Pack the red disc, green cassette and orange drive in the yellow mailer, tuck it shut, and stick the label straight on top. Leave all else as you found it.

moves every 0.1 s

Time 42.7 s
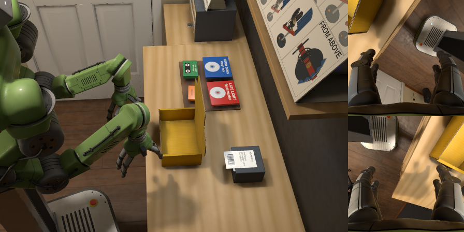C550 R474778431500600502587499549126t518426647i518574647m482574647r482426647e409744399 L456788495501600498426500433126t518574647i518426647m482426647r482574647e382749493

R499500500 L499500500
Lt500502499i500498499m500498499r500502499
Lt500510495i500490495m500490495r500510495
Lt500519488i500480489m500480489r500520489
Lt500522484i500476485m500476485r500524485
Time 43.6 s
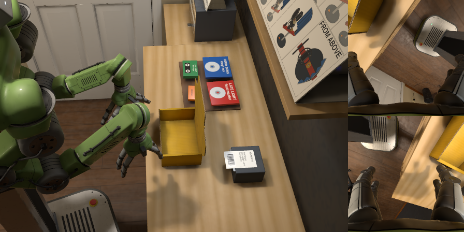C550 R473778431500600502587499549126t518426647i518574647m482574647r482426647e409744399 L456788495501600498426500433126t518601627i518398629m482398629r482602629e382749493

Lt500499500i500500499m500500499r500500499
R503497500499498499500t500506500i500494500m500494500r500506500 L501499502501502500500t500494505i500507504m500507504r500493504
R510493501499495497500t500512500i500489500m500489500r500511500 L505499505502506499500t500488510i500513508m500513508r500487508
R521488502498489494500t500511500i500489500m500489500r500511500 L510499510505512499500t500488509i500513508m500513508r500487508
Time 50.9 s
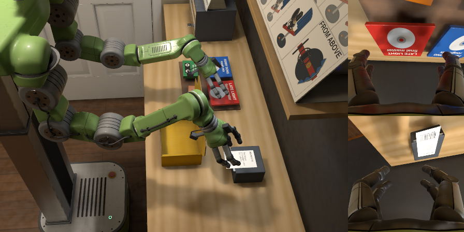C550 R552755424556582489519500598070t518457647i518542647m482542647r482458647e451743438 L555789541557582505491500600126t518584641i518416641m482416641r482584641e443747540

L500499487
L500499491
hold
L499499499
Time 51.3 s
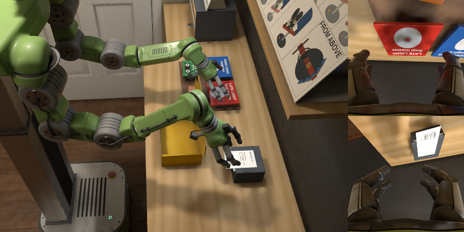C550 R552755424556582489519500598070t518457647i518542647m482542647r482458647e451743438 L556789538557582505491500600126t518584641i518416641m482416641r482584641e443747539

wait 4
L499499501
hold
hold
hold
L501502501500500502500
L502505501499500505500
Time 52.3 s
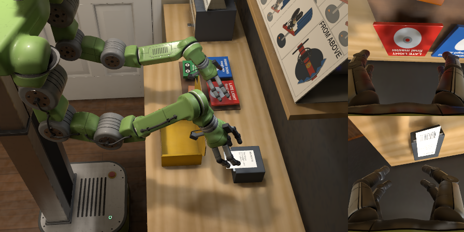C550 R552755424556582489519500598070t518457647i518542647m482542647r482458647e451743438 L556789538556583505491500600126t518584641i518416641m482416641r482584641e444747539

L504511501499499510500
L506515501499499514500
L507517502498500515500
L506518502498500514500
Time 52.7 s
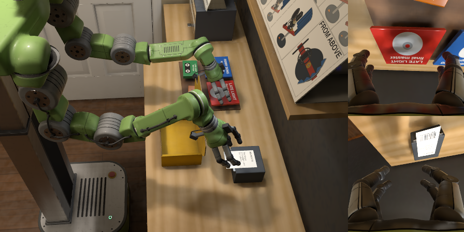C550 R552755424556582489519500598070t518457647i518542647m482542647r482458647e451743438 L558796539540592504490500600126t518584641i518416641m482416641r482584641e456740539

L504519501499500511500
L502518501499500508500
L501514501499500505500
L500508500500500503500
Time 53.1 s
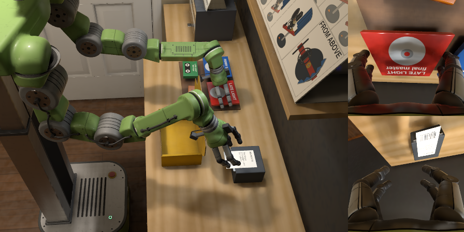C550 R552755424556582489519500598070t518457647i518542647m482542647r482458647e451743438 L560804539527596503490500600126t518584641i518416641m482416641r482584641e466735539

L499504500
hold
hold
Lt500495503i500503502m500503502r500496502
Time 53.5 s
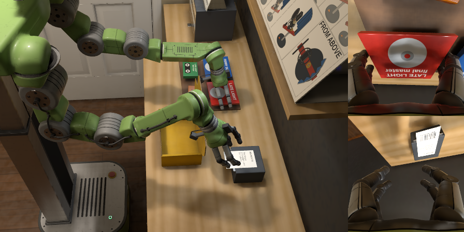C550 R552755424556582489519500598070t518457647i518542647m482542647r482458647e451743438 L560805539526597503490500600126t518584641i518417641m482417641r482583641e467735539

Lt500489505i500508505m500508505r500491505
Lt500487505i500512505m500512505r500487505
Lt500502499i500501500m500512504r500489504
Lt500501499i500506502m500504501r500498501
Lt500496501i500512505m500509504r500492503
Lt500489504i500517507m500514506r500485506
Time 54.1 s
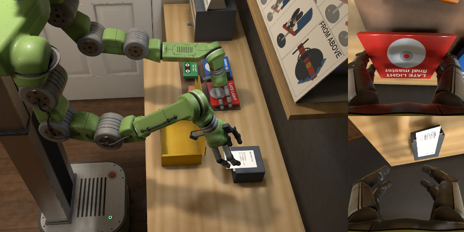C550 R552755424556582489519500598070t518457647i518542647m482542647r482458647e451743438 L560805539526597503490500600126t518579643i518421643m482423644r482579644e467735539

Li500516506m500515505r500483506
Lt500490504r500483506
hold
Lm500514505
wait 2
L496494502
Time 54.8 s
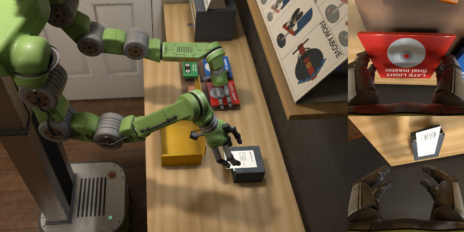C550 R552755424556582489519500598070t518457647i518542647m482542647r482458647e451743438 L560805539526597503490500600126t518578644i518422644m482423644r482578644e467735539

L493488504
L485478508500500499500
L475472513500501498500
L466473516500502496500
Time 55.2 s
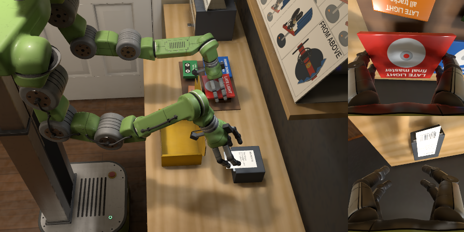C550 R552755424556582489519500598070t518457647i518542647m482542647r482458647e451743438 L552796543528596503491500600126t518578644i518422644m482423644r482578644e459737541

L460476517500502494500
Re502501500 L455480516501502494500e449510505
L453483513501502495500
L452487508500502497500
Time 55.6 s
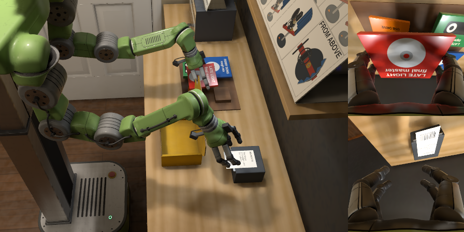C550 R552755424556582489519500598070t518457647i518542647m482542647r482458647e451743438 L533788549537593502494500600126t518578644i518422644m482423644r482578644e437742543

L451490502500501499500e457515498
Re499498500 L452492494e461517496
L453495486
L457497477
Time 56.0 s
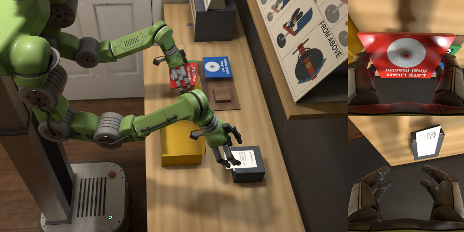C550 R552755424556582489519500598070t518457647i518542647m482542647r482458647e451743438 L513785546538592502495500600126t518578644i518422644m482423644r482578644e417748542

L462502469
L469503461
L476504457
L483505454
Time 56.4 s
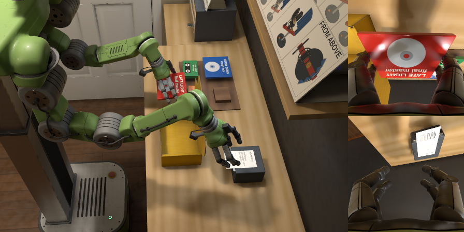C550 R552755424556582489519500598070t518457647i518542647m482542647r482458647e451743438 L501786529538592502495500600126t518578644i518422644m482423644r482578644e405749541

L488506452
Re500499500 L493504450e509508495
L498503450t500489504i500514505m500513504
L503501451
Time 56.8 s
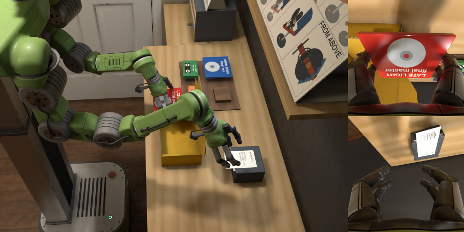C550 R552755424556582489519500598070t518457647i518542647m482542647r482458647e451743438 L499788508538593503495499600126t518578644i518421644m482423644r482578644e408752539

L507498452500501498500
L512495454500500495500
L516493458499500493500
L516495463499501492500
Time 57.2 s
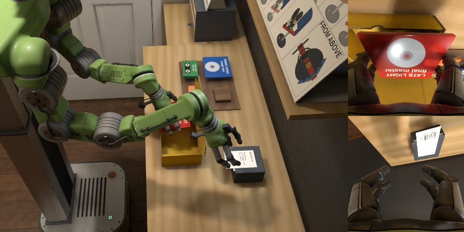C550 R552755424556582489519500598070t518457647i518542647m482542647r482458647e451743438 L505786488544590503494499600126t518577644i518421643m482423644r482577644e416752531

L514499468500501491500
L509502477500501493500
L505502487499500496500
L501500495499500498500
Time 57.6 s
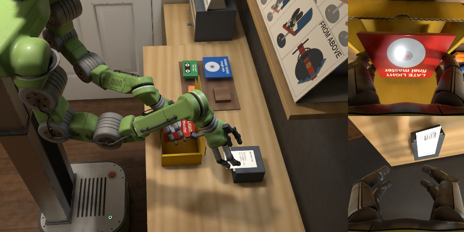C550 R552755424556582489519500598070t518457647i518542647m482542647r482458647e450743438 L509787479551586503494499600126t518577644i518421643m482423644r482577644e420753526

hold
L499500501
hold
hold
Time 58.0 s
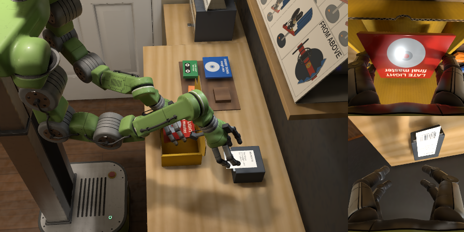C550 R552755424556582489519500598070t518457647i518542647m482542647r482458647e450743438 L509787479551586503495500600126t518577644i518421643m482423644r482577644e420754526

L500503501499500502500
L501509501499500506500
L503517501499500511500e515493494
Re501501500 L504523500499500514500e520490492
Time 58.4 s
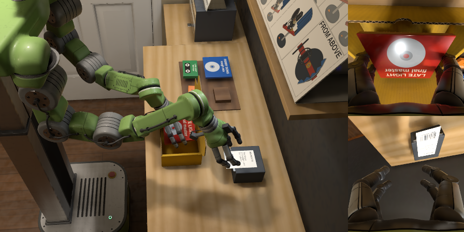C550 R552755424556582489519500598070t518457647i518542647m482542647r482458647e450743438 L510793479541591502495500600126t518577644i518421643m482423644r482577644e423753524

L504527501499500515500e523492491
L503527501499500515500e524495491
L502523501499500513500e522496493
L501519501499500510500
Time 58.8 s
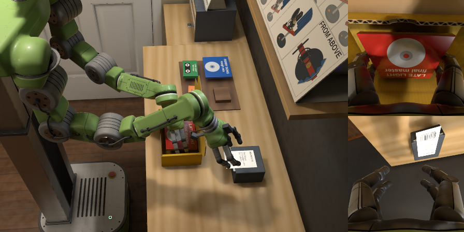C550 R552755424556582489519500598070t518457647i518542647m482542647r482458647e451743438 L511805479521598502494499600126t518577644i518421643m482423644r482577644e432750521

L499513501499500507500
L499508501499500504500t500492503i500511504m500510504r500489504
Lt500497501i500504501m500503501r500496501
L499501501t500501500i500499500m500499500r500501500
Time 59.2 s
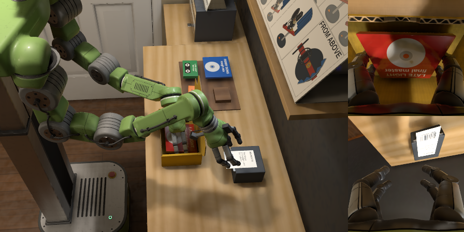C550 R552755424556582489519500598070t518457647i518542647m482542647r482458647e451743438 L511808479515599501494500600126t518578644i518420643m482421644r482578644e436750520

Lt500501499i500499499m500499499r500501499
L499499501t500502499i500499499m500499499r500502499
Lt500502498i500499498m500498498r500502498
Lt500503498i500498499r500503498
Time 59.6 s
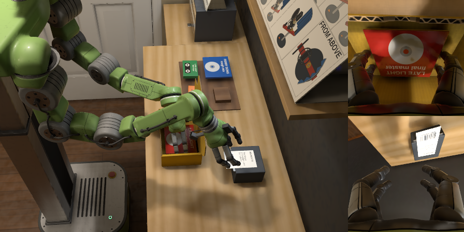C550 R552755424556582489519500598070t518457647i518542647m482542647r482458647e451743438 L511808479516599501494500600126t518581642i518419641m482420642r482580643e436750520

Lt500503499i500499500m500498499
Lm500498500r500502500
Li500500501r500502500
Lr500501500
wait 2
L500493500
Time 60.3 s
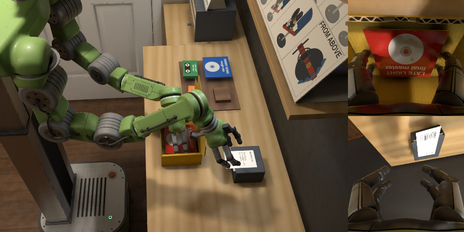C550 R552755424556582489519500598070t518457647i518542647m482542647r482458647e451743438 L511808479516599501494500600126t518583641i518417642m482417642r482583642e436750520

L501486500500500499500t500496502i500504502m500504502r500495502
L504474501500500496500t500491505i500510505m500510505r500490505
L506465503501500494500t500488505i500512505m500513505r500488505
L508460509501500491500t500490503i500506503r500491503
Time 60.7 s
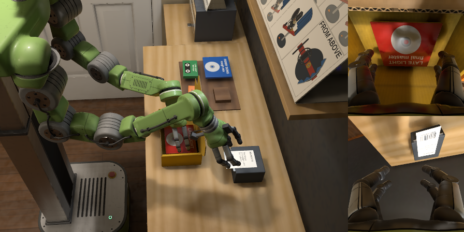C550 R552755424556582489519500598070t518457647i518542647m482542647r482458647e451743438 L513798480521598501495500600126t518575646i518425646m482426646r482575646e435747520

L507462518501500488500t500495501i500504501m500503501r500497501
L503469530501500487500t500506498i500504501m500503501r500497501
L497477539501500487500t500503500i500511503m500510503r500491503
L492486545501500487500i500501500m500501500r500499500
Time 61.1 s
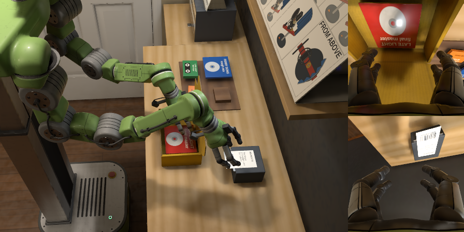C550 R552755424556582489519500598070t518457647i518542647m482542647r482458647e451743438 L516786489536593502495500600126t518574646i518430647m482431647r482570647e427749527

L489493547501500487500t500497501
L487498548502499488500t500493502i500503501m500503501r500497501
L487501548502499490500t500498500i500498499m500498499r500502499
L487503547501500493500t500497500i500503500m500503500r500497500e464505518
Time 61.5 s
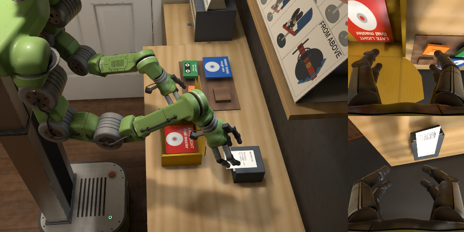C550 R552755424556582489519500598070t518457647i518542647m482542647r482458647e451743438 L511782511554584503495500600119t518569648i518434648m482434648r482566648e410755538

L488505547501500496500t500501499i500497498m500496498r500503498
L491507548m500497499
L495510547r500503499
L503511543
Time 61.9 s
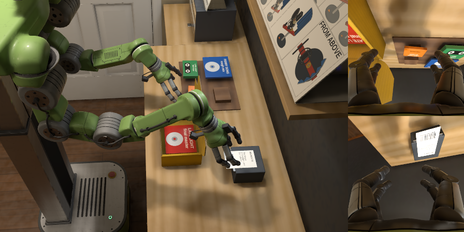C550 R552755424556582489519500598070t518457647i518542647m482542647r482458647e451743438 L508785532557582503495500600122t518569647i518431647m482431647r482569646e399756542

L512512540i500499500
L522511536
L527506533
L522501535
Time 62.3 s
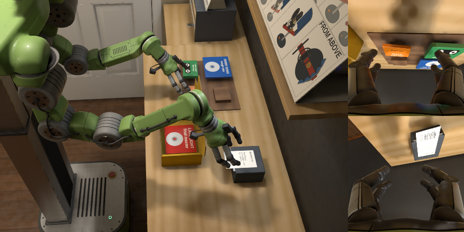C550 R552755424556582489519500598070t518457647i518542647m482542647r482458647e451743438 L517790548557582503495500600124t518570647i518430646m482431647r482569646e406757541

L513496539500499499500
L501493543
Re501501500 L492493544500500499500e503494506
L488493541500502500500
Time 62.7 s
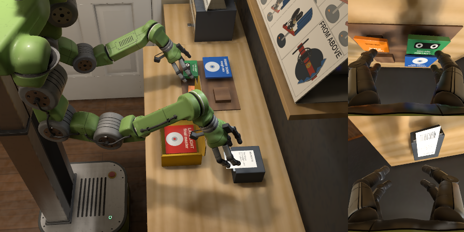C550 R552755424556582489519500598070t518457647i518542647m482542647r482458647e451743438 L520788563557582503495500600124t518570647i518430646m482431647r482569646e411756544

L488495535501503500500
Re501499500 L491497524501503500500e504507505
L494497514
L497498506500501500500
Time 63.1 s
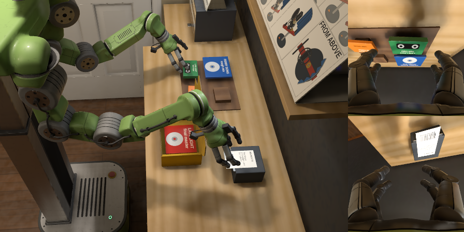C550 R552755424556582489519500598070t518457647i518542647m482542647r482458647e451743438 L516787577557582500499500600124t518570647i518430646m482431647r482569646e412757546

hold
hold
hold
hold
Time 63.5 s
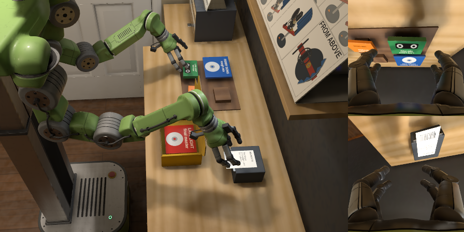C550 R552755424556582489519500598070t518457647i518542647m482542647r482458647e451743438 L515786577558582500500500600124t518570647i518430646m482431647r482569646e412757546

hold
L502503500500500502500
L505507501500500505500
L510513501500499508500
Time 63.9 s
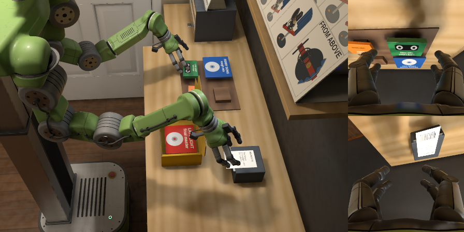C550 R552755424556582489519500598070t518457647i518542647m482542647r482458647e451743438 L517789578553585500500500600124t518570647i518430646m482431647r482569646e415756547

L514518501500499510500
L514521501500499510500
L512521501500499510500
L509519500500500508500
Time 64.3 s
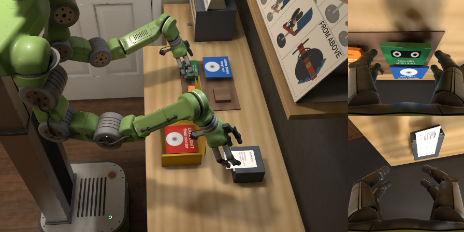C550 R552755425556582489519500598070t518457647i518542647m482542647r482458647e451743438 L523798578540592501498500600124t518570647i518430646m482431647r482569646e425755550

L506517500500500505500
L503512500500500503500
L501506500
Re501499500 L500503500e503504501
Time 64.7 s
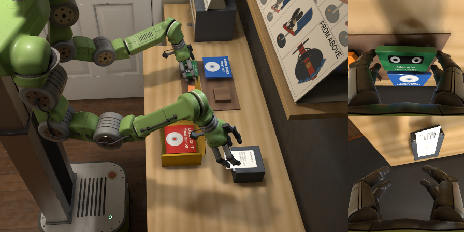C550 R552755424556582489519500598070t518457647i518542647m482542647r482458647e451743438 L524803578536593500498500600124t518570647i518430646m482431647r482569646e430754551

L499501500500500500500e502504500
hold
Lt500497500i500503500m500502500r500497500
L499499499t500491500i500509500m500508500r500491500
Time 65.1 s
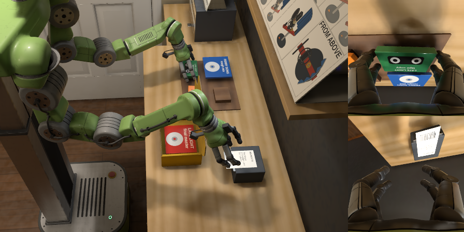C550 R552755424556582489519500598070t518457647i518542647m482542647r482458647e450743438 L524803578536593500498500600119t518568647i518432647m482432647r482567647e430755551

Lt500488500i500512500m500511500r500488500
Lt500490500i500512500m500511500r500488500
Lt500498500i500501500m500499500r500499500
Lt500501502i500507502m500506502r500493502
Lt500496502i500514502m500514502r500487502
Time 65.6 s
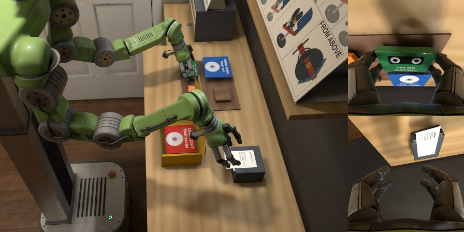C550 R552755424556582489519500598070t518457647i518542647m482542647r482458647e450743438 L524803578536593500498500600107t518562647i518439647m482439647r482560647e430755551

Lt500493502i500518502m500518502r500483502
Li500516502m500516502
Lm500515502r500482502
Lt500492502
hold
Lt500492501
L499499500
L499494498
L497488495500500499500
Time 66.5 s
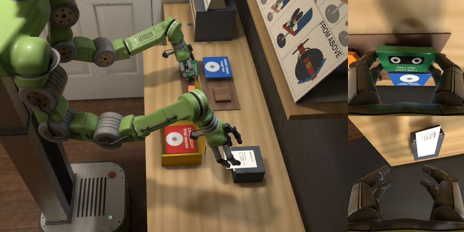C550 R552755424556582489519500598070t518457647i518542647m482542647r482458647e450743438 L524803578536593500498500600105t518561648i518440647m482440647r482560647e430755551

L494481488500499497500
L491476481501499494500
L488476474501499491500
L486479469500498489500
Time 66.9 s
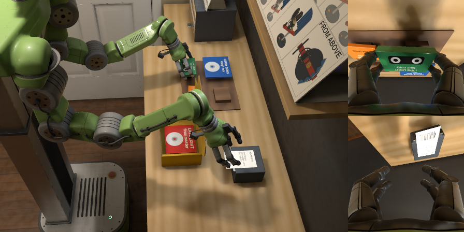C550 R552755424556582489519500598070t518457647i518542647m482542647r482458647e450743438 L521793568546589502497499600105t518561648i518440647m482440647r482560647e422756547

L485482467500498489500
L486485465500499490500
L487489464500500493500
L488491463500500496500
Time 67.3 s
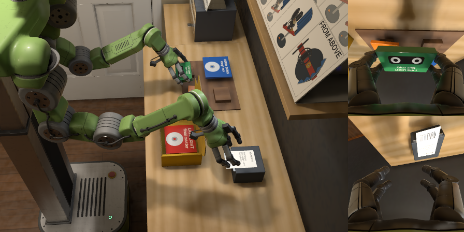C550 R552755424556582489519500598070t518457647i518542647m482542647r482458647e451743438 L515786553557582504495499600105t518561648i518440647m482440647r482560647e408759542

L488493463
L489494462
L490496461
L492497461
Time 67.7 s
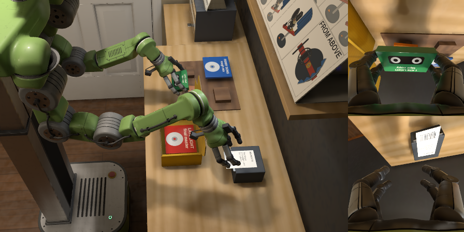C550 R552755424556582489519500598070t518457647i518542647m482542647r482458647e451743438 L510784536557582504494499600105t518561648i518440647m482440647r482560647e403759541

L493499461
L494500461
L496500461
L497500460e508497497
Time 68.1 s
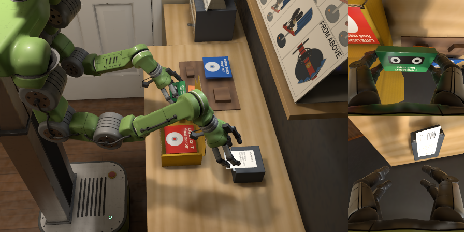C550 R552755424556582489519500598070t518457647i518542647m482542647r482458647e451743438 L509784519557582504494499600105t518561648i518440647m482440647r482560647e404760541

Re502502500 L498500460e505496498
L499499460e512497492
L499499460
L499498460
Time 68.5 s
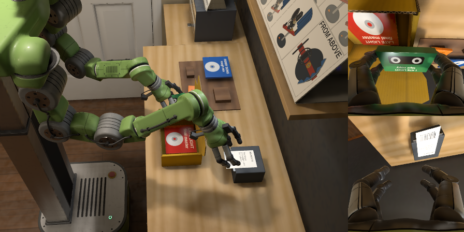C550 R552755424556582489519500598070t518457647i518542647m482542647r482458647e451744438 L508785502557582504494499600105t518561648i518440647m482440647r482560647e409758537

L499499461
L499500461
L499501463499500502500
L499502467499500504500
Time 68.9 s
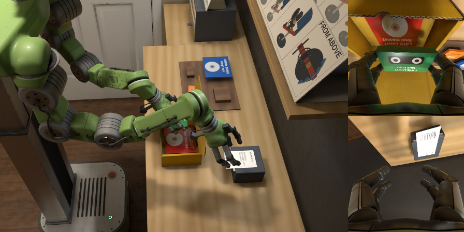C550 R552755424556582489519500598070t518457647i518542647m482542647r482458647e451744438 L508785485555583504494499600105t518561648i518440647m482440647r482560647e416757530

L500502476499500505500
L500501485499501504500
L499500494
hold
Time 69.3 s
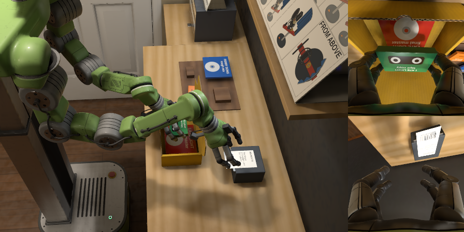C550 R552755424556582489519500598070t518457647i518542647m482542647r482458647e451744438 L508786479552586503495500600105t518561648i518440647m482440647r482560647e420756525

hold
hold
L500503501500500501500
L501509501500500503500
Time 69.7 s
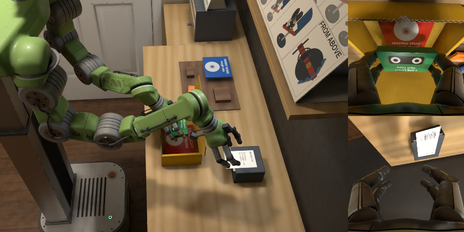C550 R552755424556582489519500598070t518457647i518542647m482542647r482458647e451744438 L508787479550586503495500600105t518561648i518440647m482440647r482560647e420756525

L503517501499500506500
L504523501499500508500
L504524501499500508500
L503524501499500507500
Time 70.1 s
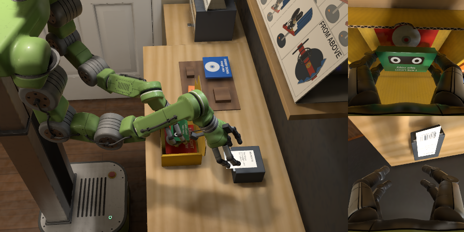C550 R552755424556582489519500598070t518457647i518542647m482542647r482458647e451744438 L510797479540592502495500600105t518561648i518440647m482440647r482560647e424756524

L502521501500500505500
L500516501500500503500
L499510501
L499506501499500501500t500495501i500512502m500512502r500486502
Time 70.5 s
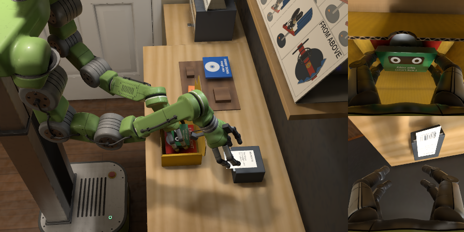C550 R552755424556582489519500598070t518457647i518542647m482542647r482458647e451744438 L510804479536593502495500600105t518561648i518440647m482440647r482560647e426757523

L499502501t500498501i500504501m500504501r500495501
Lt500501500i500499500m500499500r500501500
Lt500501500i500499500m500499500r500501500
Lt500502500i500498500m500498500r500502500
Lt500503500i500498500m500498500r500502500
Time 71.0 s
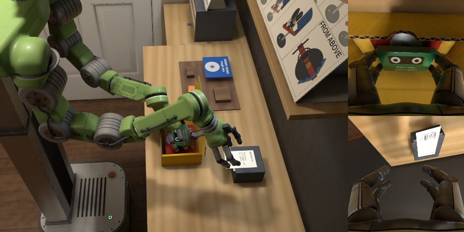C550 R552755424556582489519500598070t518457647i518542647m482542647r482458647e451744438 L510804479536593502495500600109t518563648i518438647m482438647r482562647e426757523

Lt500504500i500496500m500497500r500504500
Lt500504500i500496500m500498500r500503500
Lt500502500i500496500
hold
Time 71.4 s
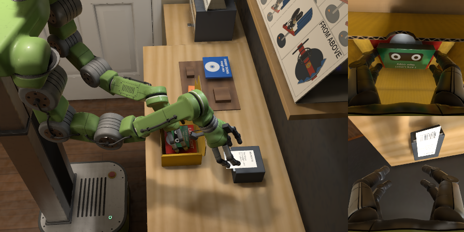C550 R552755424556582489519500598070t518457647i518542647m482542647r482458647e451744438 L510804479536593501495501600118t518567648i518434647m482435647r482566647e426757523

Lt500499500
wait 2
Li500501500
Li500502500
L499499500t501499500
